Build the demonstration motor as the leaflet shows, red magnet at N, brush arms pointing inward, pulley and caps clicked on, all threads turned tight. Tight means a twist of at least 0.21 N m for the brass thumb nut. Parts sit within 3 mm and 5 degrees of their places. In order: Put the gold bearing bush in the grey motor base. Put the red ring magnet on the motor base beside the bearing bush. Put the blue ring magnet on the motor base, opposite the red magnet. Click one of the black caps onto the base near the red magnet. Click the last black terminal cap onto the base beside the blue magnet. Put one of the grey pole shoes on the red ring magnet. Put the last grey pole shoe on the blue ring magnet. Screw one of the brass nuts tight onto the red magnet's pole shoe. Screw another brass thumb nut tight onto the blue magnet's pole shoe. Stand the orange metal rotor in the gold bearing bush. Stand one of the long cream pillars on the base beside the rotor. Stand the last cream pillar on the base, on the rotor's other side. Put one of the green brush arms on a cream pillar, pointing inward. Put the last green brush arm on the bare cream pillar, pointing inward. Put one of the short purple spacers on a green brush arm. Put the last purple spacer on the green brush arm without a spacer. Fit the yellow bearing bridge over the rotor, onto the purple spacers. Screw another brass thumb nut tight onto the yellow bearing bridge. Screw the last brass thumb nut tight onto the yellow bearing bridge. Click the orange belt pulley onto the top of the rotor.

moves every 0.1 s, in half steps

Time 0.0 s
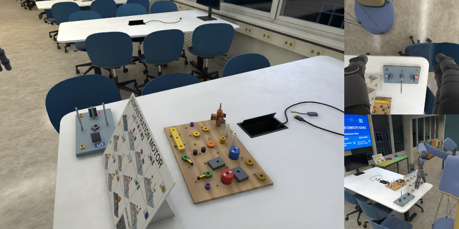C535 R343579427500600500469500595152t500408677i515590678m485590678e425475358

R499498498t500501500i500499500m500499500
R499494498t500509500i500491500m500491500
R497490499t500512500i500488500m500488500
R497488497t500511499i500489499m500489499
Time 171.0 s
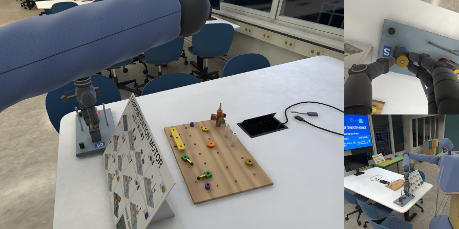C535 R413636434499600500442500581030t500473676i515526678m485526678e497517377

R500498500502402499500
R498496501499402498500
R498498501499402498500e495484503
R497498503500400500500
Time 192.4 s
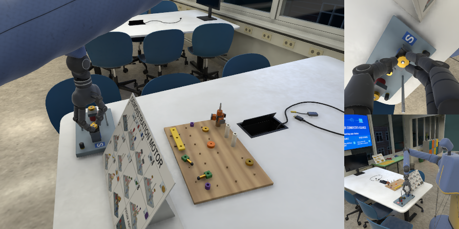C535 R413637435500600500431500427015t500480676i515518677m485519677e490499380

R498496496500598500500e513520494
R498496496500598500500
R498496496500598500500e513520494
R498496496501598502500
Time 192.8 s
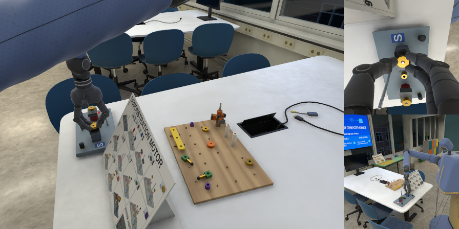C535 R413637434500600500400500491015t500480676i515518677m485519677e492503379

R497496497500598500500e513522494
R497496497500596500500
R497496497500596500500e507516497
R497496497500596500500
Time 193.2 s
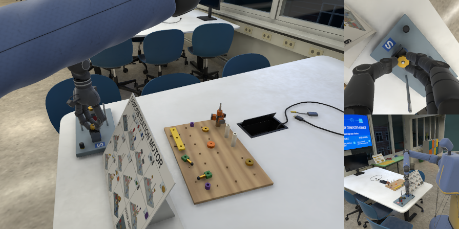C535 R413637434500600500418500557015t500481676i515518677m485519677e494507378

R495496498500598500500t500522490i500483494m500484494
R495496498501598502500e508520494
R495496498501596502500t500519492i500486495m500486495
R495496498500598500500t500508497i500494498m500494498
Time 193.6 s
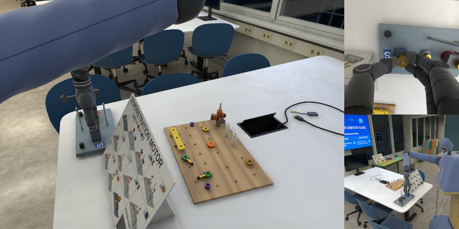C535 R413637433499600500475500597016t500481676i515519678m485519678e495510378

R495496498500596500500t500499500i500501500m500501500e504520500
R496496500500566500500t500498500i500502500m500502500
R497496499500528500500t500497500i500503500m500503500
Rt500497500i500504500m500503500
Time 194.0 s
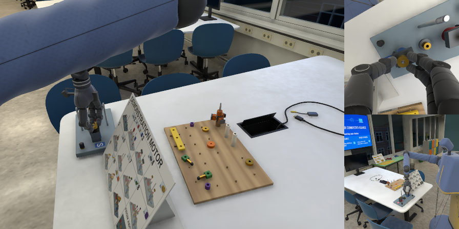C535 R412637433500600500513500599022t500477676i515522678m485522678e496513378

R497498499500500500500t500495500i500505500m500504500
R497498499i500504500
hold
R497496499500498500500
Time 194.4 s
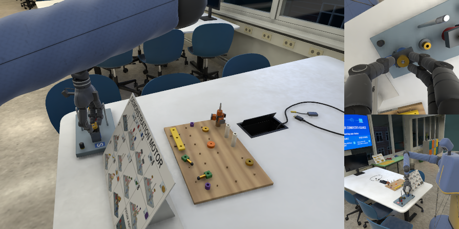C535 R412637433500600500513500599030t500473676i515526678m485526678e496513378

R497496499500468500500
R500494500500432500500e498486496
R501494502499412498500
R501494502501406497500
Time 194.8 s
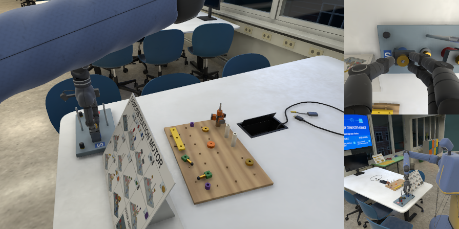C535 R413636434500600500465500594031t500473676i515526678m485526678e495510378

R498498501500406500500e496486500
R500498500500406500500
R499498503500406500500
R498496501500404500500e494486501
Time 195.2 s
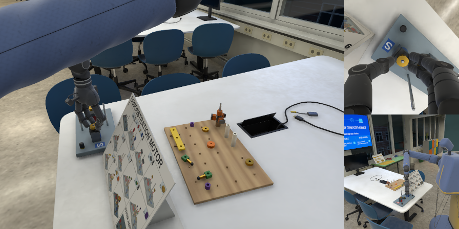C535 R413636434499600500414499550031t500473676i515526678m485526678e494507378

R498498501501406497500
R498496501501406497500e494480501
R496498502500406500500
R497496503500406500500e494484501
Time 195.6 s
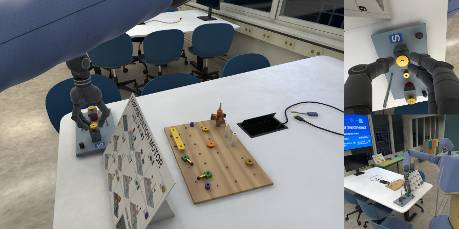C535 R413636434499600500401499484031t500473676i515526678m485526678e493503379

R499498503500404500500
R496498502499404498500e493482503
R496498500499406498500
R496496502502406499500e490480502
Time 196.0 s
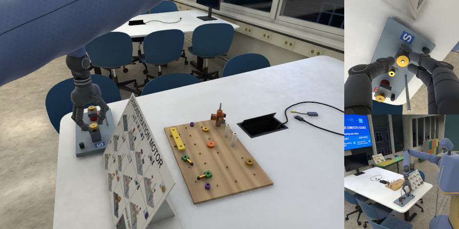C535 R413636435500600499434499425031t500473676i515526678m485526678e490499380

R496496500502406499500
R496498500500406500500
R496498500500404500500e490484502
R496498500500406500500
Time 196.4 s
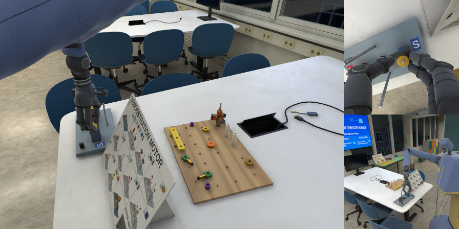C535 R412636435499600500497500400031t500473676i515526678m485526678e488495381

R495496498502406499500
R495498498500406500500e490484502
R495498498499404498500
R496496500499406498500
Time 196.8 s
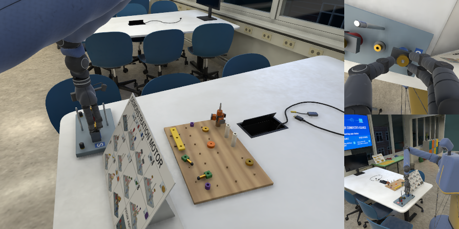C535 R412636435500600499561500421031t500473676i515526678m485526678e485490382

R495496498502406499500e491482500
R497498497500406500500t500502500i500498500m500498500
R498500496500418500500t500505500i500495500m500495500
R497500499500434500500e494490501
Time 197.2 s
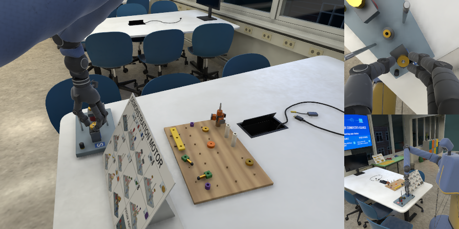C535 R412636434499600500596500472025t500476676i515523678m485523678e482486382

R499500498500460500500t500504500i500495500m500495500
Rt500504500i500495500m500495500
Rt500502499i500498499m500498499
Rt500512495i500491496m500491496
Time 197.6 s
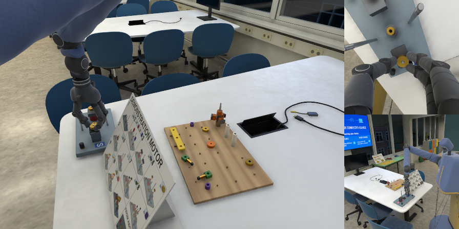C535 R412637434499600500599500484019t500478676i515520678m485520678e482485382

Rt500521490i500484493m500484493
Rt500525488i500482492m500481492
Ri500483493
R497496499i500483494m500481493
hold
R497494499t500523490
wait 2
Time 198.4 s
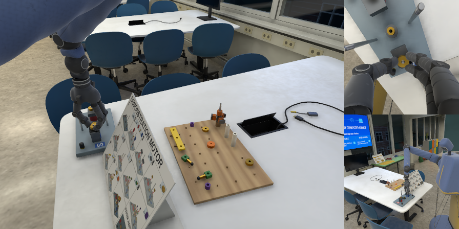C535 R412637434499600500599501484015t500481675i515518677m485519677e482485383

R497496499500538500500
R497496499500574500500e514518496
R499496498500592500500
R499496498500592500500
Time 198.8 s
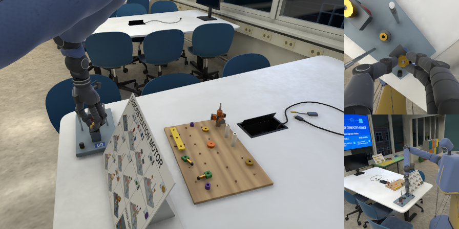C535 R412637435499600500583500444015t500481675i515518677m485519677e484488382

R499496498500592500500e515522495
R499496498500592500500
R499496498500592500500
R499496498500592500500e514522496
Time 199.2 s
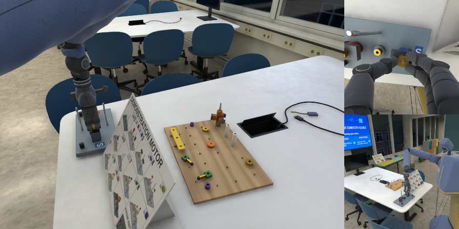C535 R412637435499600500532500405015t500481676i515518677m485519677e487493381

R499496498498594501500
R498496496498594501500
R498496496500592500500e513520494
R498496496500592500500
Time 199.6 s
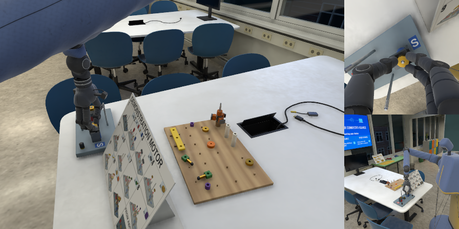C535 R413637435499600500466500406015t500480676i515518677m485519677e489497380

R498496496500592500500
R498496496498594501500e515520493
R498496496498592501500
R498496496500592500500
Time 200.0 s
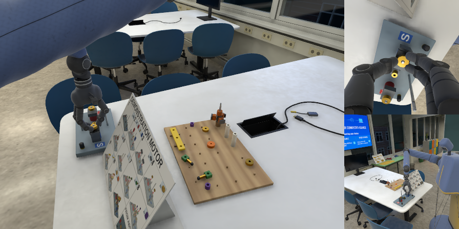C535 R413637434499600500415499448015t500481676i515518677m485519677e491500379

R496496495500592500500e511520495
R496496495500592500500
R496496495498592501500
R496494495498592501500e513520494
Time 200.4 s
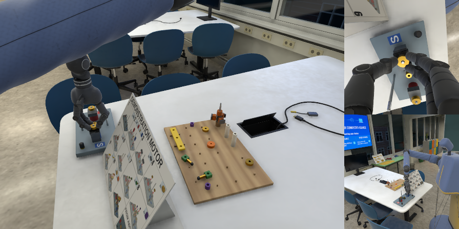C535 R413637434500600500401500511015t500481676i515518677m485519678e493505379

R496496495500594500500
R496496495500592500500e507516497
R494494496501592502500
R494494496501592502500
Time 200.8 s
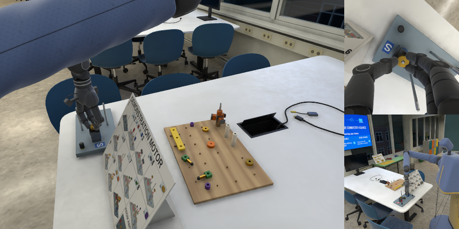C535 R413637433500600500430500571015t500481676i515518677m485519678e495508378

R495496498500592500500e507518497
R495496498500592500500t500516493i500488495m500486494
R495494498500590500500t500506498i500496499m500495499e505516497
R495494498500584500500t500499500i500501500m500501500
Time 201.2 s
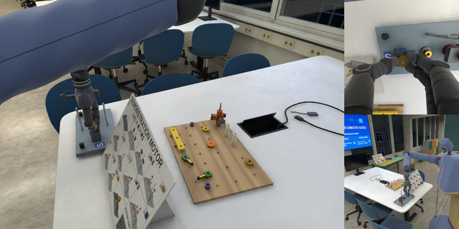C535 R412637433500600500488500599016t500481676i515519678m485520678e496512378

R495496498500556500500t500498500i500502500m500502500
R497496499t500497499i500503499m500502499
Rt500496500i500504500m500502499
Rt500495500i500505500m500503499
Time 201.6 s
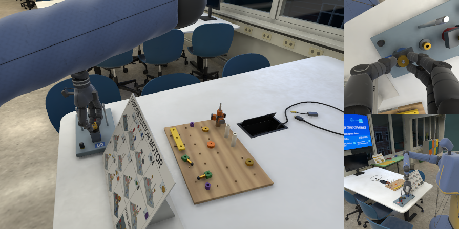C535 R412636433500600500513500599023t500477675i515522677m485523678e496513378

Rt500496501i500505500m500503500
Ri500503501
hold
Rt500499500i500499500
hold
R497500499
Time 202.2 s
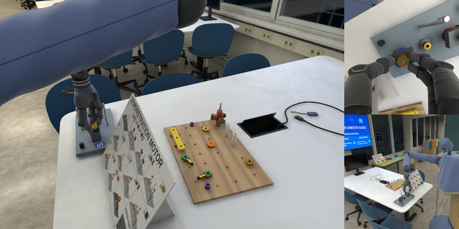C535 R412636433500600500513500599031t500473676i515526678m485526678e496513378

hold
hold
hold
R498496501500462500500e499492498
R499494503500424500500
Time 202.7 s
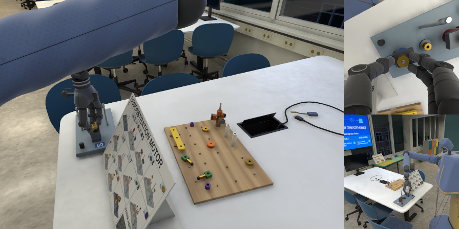C535 R412637433500600500503500600031t500473676i515526678m485526678e496512378

R499494503500406500500e498480496
R500496500500404500500
R500498500502404499500
R500502500501406497500t500503500i500496500m500497500e495488503
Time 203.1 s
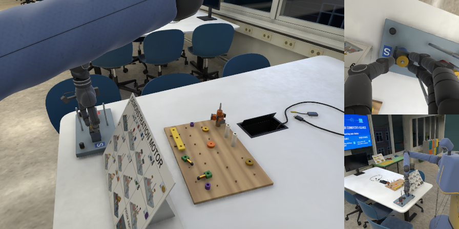C535 R413636434499600500438500579031t500473676i515526678m485526678e495509378

R499502503499422498500t500507500i500494500m500494500
R497500503500438500500t500506499i500496499m500495499
R496500502500464500500t500502500i500498500m500498500
R498498501t500499500i500496500m500496500
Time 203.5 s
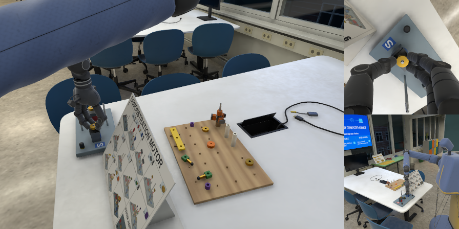C535 R413637434500600500410500544022t500477676i515521677m485521677e494507379

Rm500501501
Ri500500501
Rt500511497i500494498m500494498
Rt500521492i500487495m500485495
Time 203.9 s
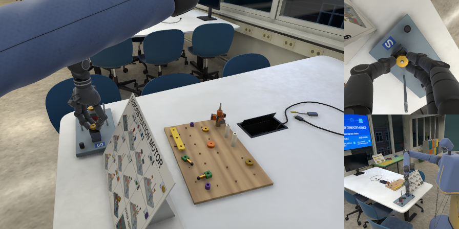C535 R413637434500600500410500544019t500477676i515519678m485520678e494507379

R497498499500506500500t500523490i500484493m500483493
R497498499500528500500t500524489i500482492m500483493e505502496
R497496499500552500500t500524489i500481492m500483493
R497496499500566500500
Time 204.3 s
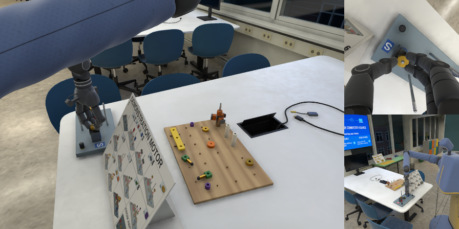C535 R413637434500600500424500565016t500480675i515518677m485518677e494507379

R497496499500570500500
R497496499500570500500e505514497
R497496499500570500500
R497496499500570500500
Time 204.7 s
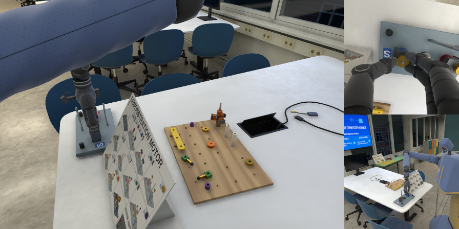C535 R413637434499600499464500593015t500480675i515517677m485518677e495510378

R499496498500566500500e506514495
R500496500500542500500
hold
R500496500502504499500
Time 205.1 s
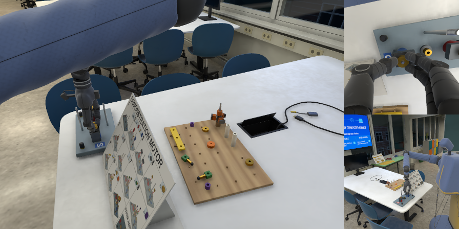C535 R412637433499600499488501599015t500480675i515517677m485519677e496512378

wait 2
Rt500517493i500488495m500486495
Rt500506498i500496499m500495499
Rt500499500i500501500m500501500
Rt500498500i500502500m500502500
Rt500497500i500503500m500503500
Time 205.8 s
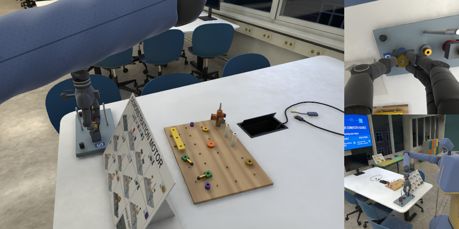C535 R412637434500600500489500599019t500478676i515519677m485521678e496512378

Rt500497500i500503500m500503500
hold
Rt500500499i500501499
hold
Rt500501500
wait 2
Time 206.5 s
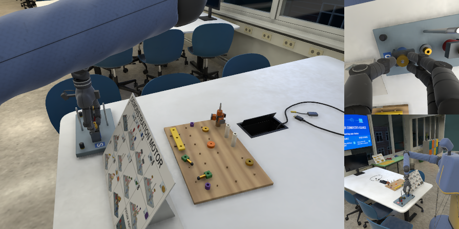C535 R413637434500600500489500599024t500476675i515522677m485523678e496512378

R497494499500462500500
R497492499500422500500e498484496
R497494499499404498500i500501500e496478500
R498498501499406498500t500501501i500499501m500497500
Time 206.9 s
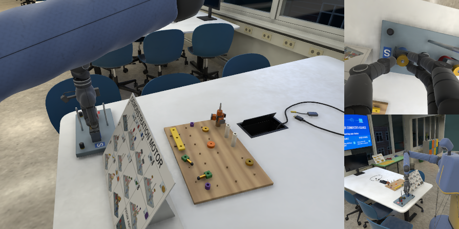C535 R413636433499600500447500585024t500476675i515522677m485523678e495509378

R499502503499420498500t500502501i500498501m500496500
R499502503500438500500t500503501e498494501
R498500501500464500500t500504500i500496500m500496500
Rt500499500i500501500m500496500
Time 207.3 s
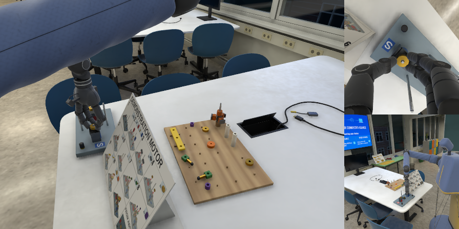C535 R413637434500600500415500553020t500478677i515521678m485520678e494507379

Rt500509497i500494498m500494498
Rt500519492i500487495m500488495
Rt500521491i500485494m500487494
R496498500t500518493i500488496m500488496
Rt500518492i500487495m500487495
Rt500520492i500486495m500486495
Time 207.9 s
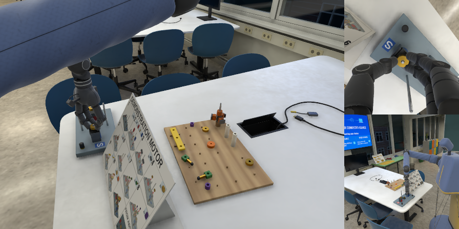C535 R413637434500600500415500552016t500480676i515519677m485518677e494507379

R496498500500512500500t500524489i500483493m500483493
R496496500500532500500t500525488i500481493m500482493
R496496500500546500500i500482493
R496496500500552500500e508508494
